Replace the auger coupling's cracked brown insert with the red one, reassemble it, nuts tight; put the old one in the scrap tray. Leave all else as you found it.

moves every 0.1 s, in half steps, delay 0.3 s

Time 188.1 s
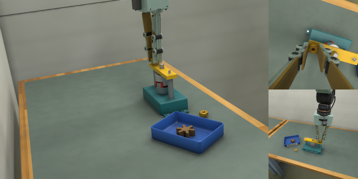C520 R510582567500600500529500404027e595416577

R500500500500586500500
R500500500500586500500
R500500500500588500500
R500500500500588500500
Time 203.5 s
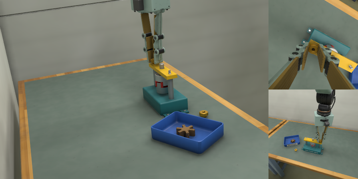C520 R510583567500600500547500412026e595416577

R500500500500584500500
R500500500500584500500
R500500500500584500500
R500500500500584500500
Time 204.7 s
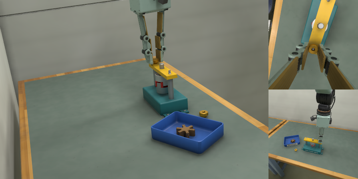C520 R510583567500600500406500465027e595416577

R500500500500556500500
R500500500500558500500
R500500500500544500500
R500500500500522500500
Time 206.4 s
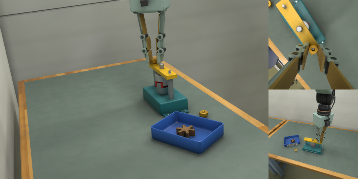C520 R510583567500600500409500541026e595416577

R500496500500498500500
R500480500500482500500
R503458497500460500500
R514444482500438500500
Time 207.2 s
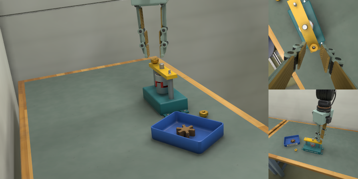C520 R512574564500600500401500511043e602411576

R552520422501414498500
R550528426499412497500
R550536427499412497500
R547542429499414497500
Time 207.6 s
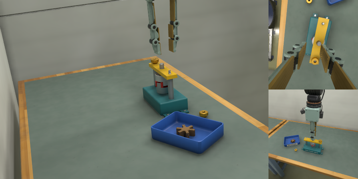C520 R522572550499600501413500451043e608407567

R548546431498414499500
R544552436496412498500
R542558440496412498500
R538566444499414497500
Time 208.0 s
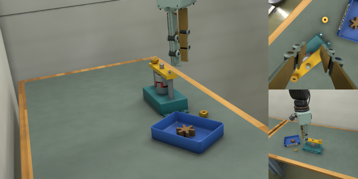C520 R532580535499600501458501409043e609409558

R533572451499414497500
R525578461498418499500
R519582471496426498500
R511574483496450498500
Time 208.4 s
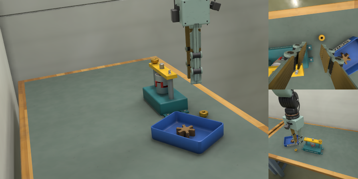C520 R541592523500600501519501402043e605414548

R504558495497474501500
R502532501497490501500
hold
hold
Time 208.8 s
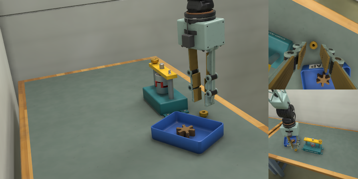C520 R544608517501600501560500420043e597423542

hold
R499512502
R499522502
R498528499
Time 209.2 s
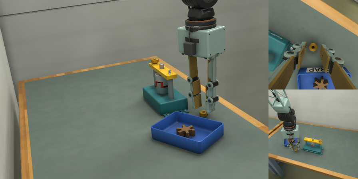C520 R544611517500600500562500422043e597423542

R500524500
R500514500
hold
hold
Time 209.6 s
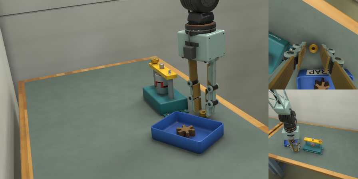C520 R544615517500600500562500422043e594426541

R500500500500500500475
R500500500
hold
hold
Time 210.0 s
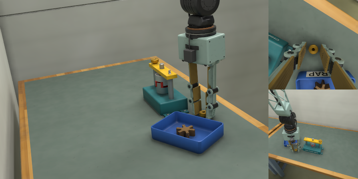C520 R544616518500600500562500422043e593427541

hold
hold
hold
hold
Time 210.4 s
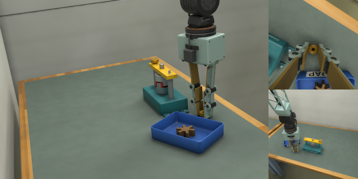C520 R544616518500600500562500422026e593427541

R500482500500478500500
R498464499500454500500
R497446503500434500500
R493442506500424500500
R490440509500418500500
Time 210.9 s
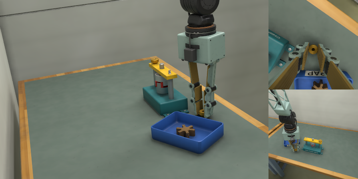C520 R544613517500600500574500432026e595425541

R487440510500418500500
R482442512503418499500
R477442514503418499500
R473446517502418501500
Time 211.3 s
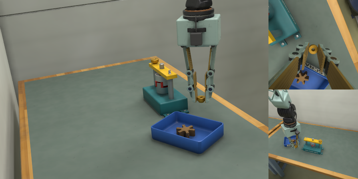C520 R542601519500600499598500482026e602417546

R473450519500420500500
R472454521500420500500
R469458522500422500500
R466458525500422500500
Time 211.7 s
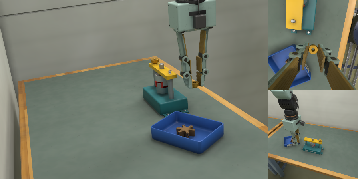C520 R537589522500600500592500540026e606413551

R462460528502422501500
R458466528502420501500
R457476530502422501500
R457484530500424500500
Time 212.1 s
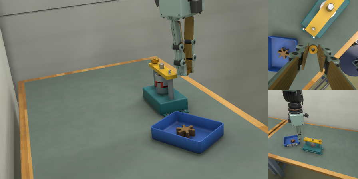C520 R530580527500600500556500583026e607411556

R467500523499434502500
R476512516499446502500
R488516508501468503500
hold
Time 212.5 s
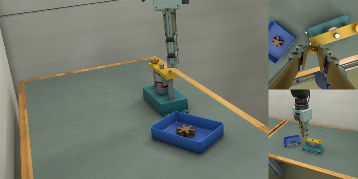C520 R522577533501600500506500600026e604412559

hold
hold
R500506500
R500512500
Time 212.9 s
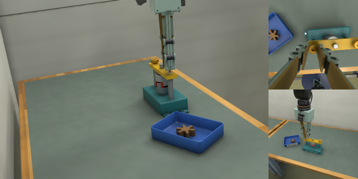C520 R520579534500600500492500600026e602413559

R499516502
R500514500500506500500
R500508500500534500500
R500504500500566500500
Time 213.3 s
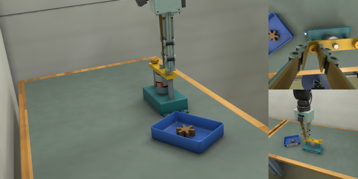C520 R520581534500600500492500600026e601414559

R502502501500584500500
R502502501500588500500
R500502500500588500500
R500502500500588500500
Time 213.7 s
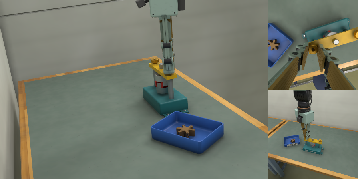C520 R520582534500600500530500595026e601414559

R500502500500586500500
R500502500500586500500
R500502500500586500500
R500502500500588500500
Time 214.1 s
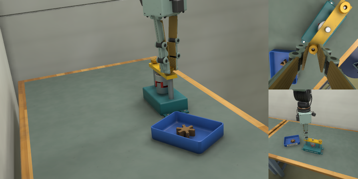C520 R520582534500600500581500559026e601414559

R500502500500588500500
R500502500500586500500
R500502500500586500500
R500502500500588500500
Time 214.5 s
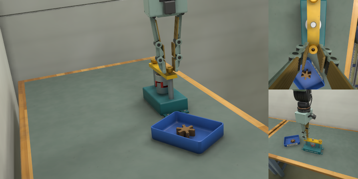C520 R520582534500600500600500501026e601414559

R500502500500588500500
R500502500500586500500
R500502500500586500500
R500502500500586500500
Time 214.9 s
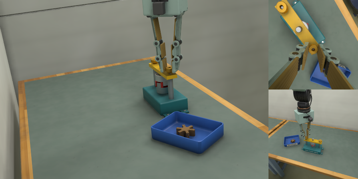C520 R520582534500600500581500442026e601414559

R500502500500586500500
R500502500500588500500
R500502500500588500500
R500502500500586500500
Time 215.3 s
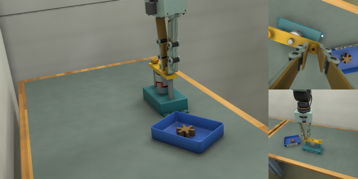C520 R520582534500600500533500405026e601414559

R500502500500586500500
R500502500500586500500
R500502500500588500500
R500502500500588500500
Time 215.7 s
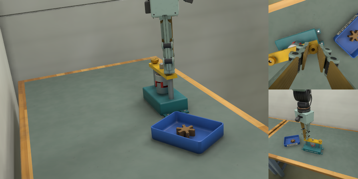C520 R520582534500600500471500404026e601414559

R500502500500586500500
R500502500500586500500
R499502502500588500500
R500502500500588500500
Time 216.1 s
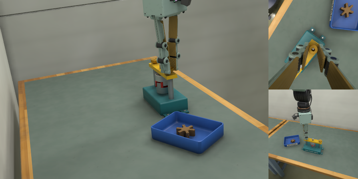C520 R520582534500600500421500439026e601414559

R500502500500586500500
R500502500500586500500
R499502502500586500500
R499502502500588500500
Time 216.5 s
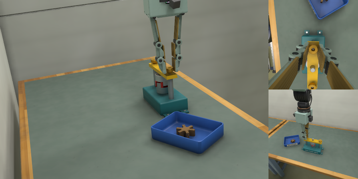C520 R520582534500600500400500498026e601415559

R500502500500586500500
R502502501500586500500
R502502501500586500500
R502502501500566500500
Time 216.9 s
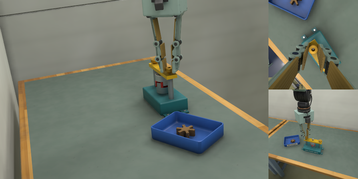C520 R520582534500600500417500556026e600415559

R502502501500532500500
R502502501500508500500
hold
R502502501500500500510
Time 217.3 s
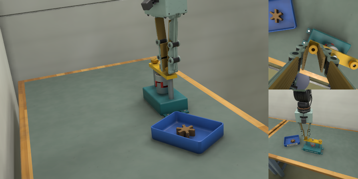C520 R520582534500600500450500587026e601414559

R502502501500498500508
hold
hold
hold
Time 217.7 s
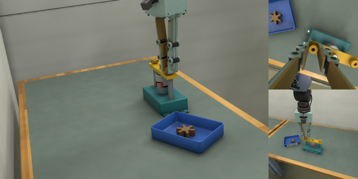C520 R520582534500600500451500587028e601414559

R498498499500478500500
R498498499500446500500
R500498500500420500500
R500498500500412500500
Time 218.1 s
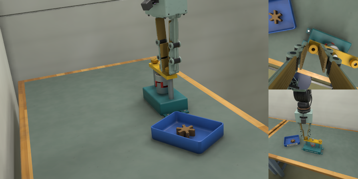C520 R520582534500600500446500584034e601414559

R500498500500412500500
R500500500500414500500
R500500500500414500500
R500500500500414500500
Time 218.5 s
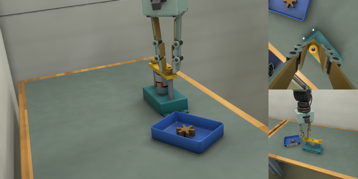C520 R520582534500600500408500540034e601414559

R500500500500414500500
R500500500500412500500
R500500500500414500500
R500500500500414500500
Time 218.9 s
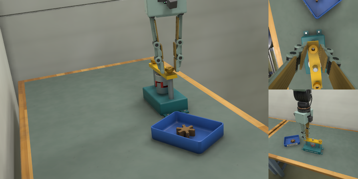C520 R520582534500600500402500479034e601414559

R500500500500414500500
R500500500500412500500
R500500500500412500500
R500500500500414500500
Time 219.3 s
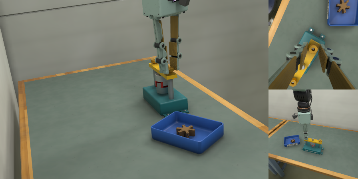C520 R520582534500600500433500426034e601414559

R500500500500414500500
R500500500500414500500
R500500500500412500500
R500500500500412500500
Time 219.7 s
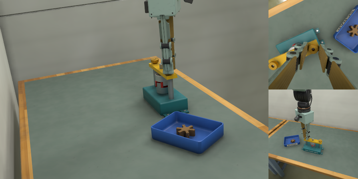C520 R520582534500600500489500401034e601414559

R500500500500414500500
R500500500500414500500
R500500500500414500500
R500500500500414500500
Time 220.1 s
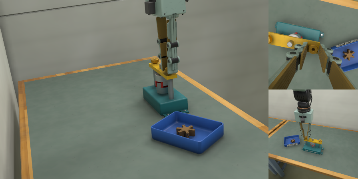C520 R520582534500600500550500413034e601414559

R500500500500414500500
R500500500500412500500
R500500500500412500500
R500500500500414500500
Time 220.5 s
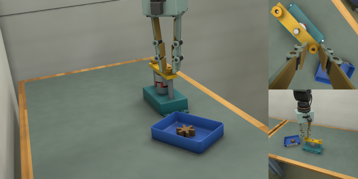C520 R520582534500600500591500459034e601414559

R500500500500414500500
R500500500500414500500
R500500500500414500500
R500500500499414502500
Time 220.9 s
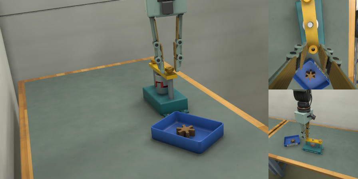C520 R520582534500600500598500520034e601414559

R500500500499412502500
R500500500500412500500
R500500500501414498500
R500502500500414500500
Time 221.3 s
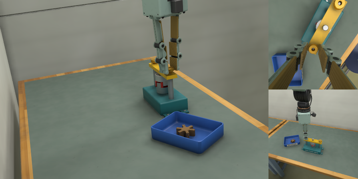C520 R520582534499600500568500573034e601414559

R500500500500414500500
R500500500500424500484
R500500500500454500500
hold
